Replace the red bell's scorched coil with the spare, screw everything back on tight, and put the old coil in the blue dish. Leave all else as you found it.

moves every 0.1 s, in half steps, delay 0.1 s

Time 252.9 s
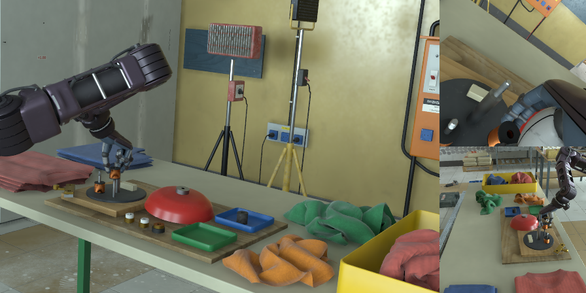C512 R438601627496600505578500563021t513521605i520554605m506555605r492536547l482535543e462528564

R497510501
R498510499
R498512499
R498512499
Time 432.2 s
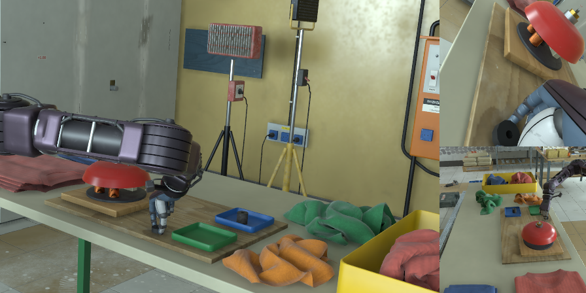C512 R471624583500600500453500588015t513519604i512557605m506536559r492534553l483533547e478558502

R497492501m500500497r500500498l500500498
R496482503
R491472513501490498500m500500497r500500498l500500498e504488509
R480464528500480500500e506484531
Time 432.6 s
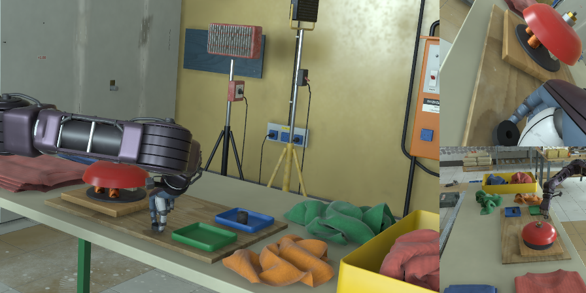C512 R471621583500600500453500588015t513519604i512557605m506536556r492534551l482533545e478558501

R468454551500472500500e510478553
R459446569500470500500m500501499r500501498l500501499
R450438580500466500500
R446438582500462500500
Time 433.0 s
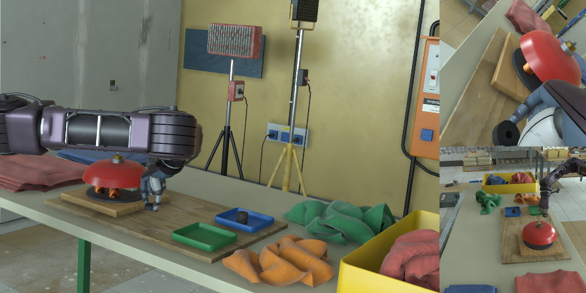C512 R465611594500600500436500577015t513519604i512557605m506537554r492534549l482534544e480554512

R446440584500460500500
R447440585500460500500
R445442586500458500500t500517495m500501499r500501499l500501499e479474611
R444444588500458500500e468474614
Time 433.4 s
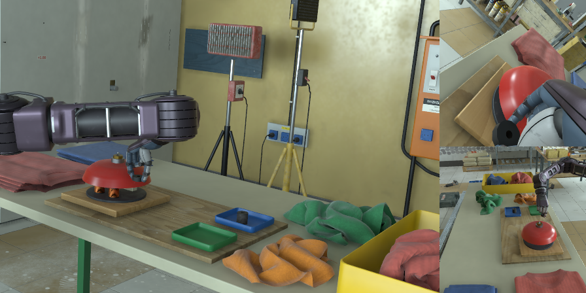C512 R454599612500600500417500555015t513520604i512557605m506537553r492535548l482534543e479549533

R445446586500460500500e458482616
R446452584500462500500e447486615
R449462577501464498500
R456476565501468498500e440492590
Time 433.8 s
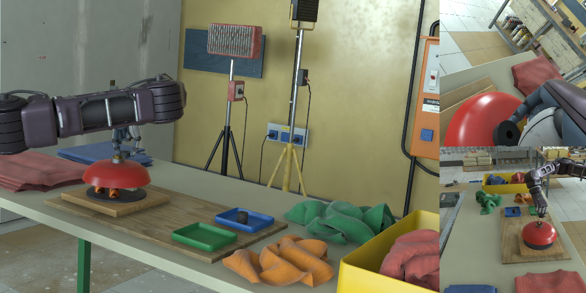C512 R443588630500600499404500529015t512520604i512557605m506538553r492536547l482535543e471545558

R469496545500472500500e444484570
R481508526500476500500e452472547
R492508511503486499500e472476526
hold
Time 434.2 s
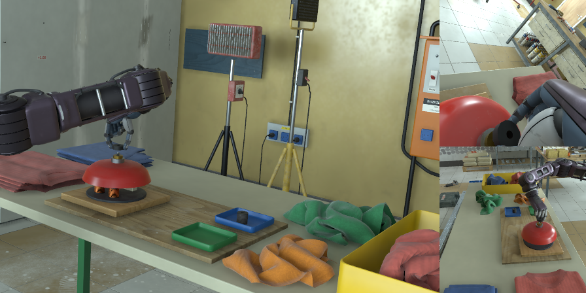C512 R437588639500600499400500510015t512520604i512557605m506538553r492536547l482535543e459541573

hold
hold
hold
R499502497498500499500
R500504496
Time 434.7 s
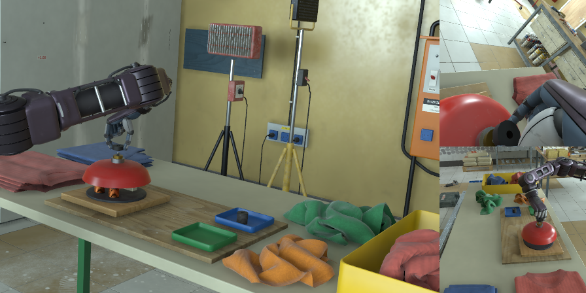C512 R438588639500600500400500509015t512520604i512557605m506538553r492536547l482535543e458540574

R499508497
R498510499
R498508499
hold
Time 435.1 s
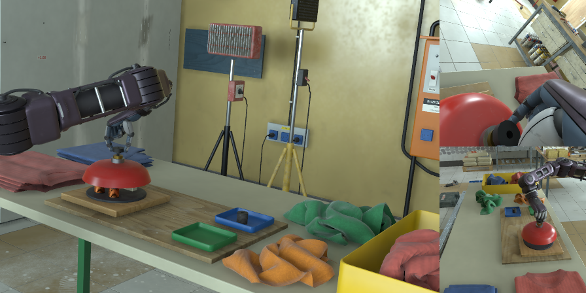C512 R438590638500600499400500509015t512520604i512557605m506538553r492536547l482535543e458541574

R498500499
hold
hold
R497498501500512500500
R499498502502530501500
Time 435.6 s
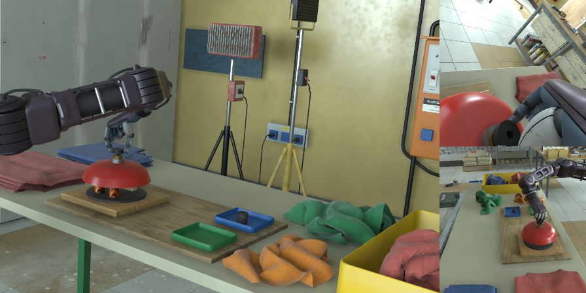C512 R438590638500600499401500512015t512520604i512557605m506538553r492536547l482535543e459541573

R500498500501566498500
R500500500501600498500e549476426
R500498500502618501500
R499496502504616502500
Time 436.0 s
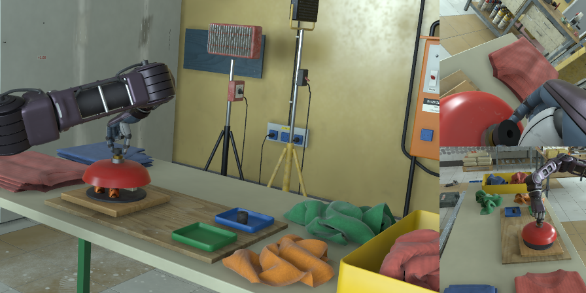C512 R438590638501600499419501559015t512520604i512558605m506538553r492536547l482535543e465538565

R497498501502594501500e473404474
R497498501502568501500
R497498501500552500500
R498498499500548500500
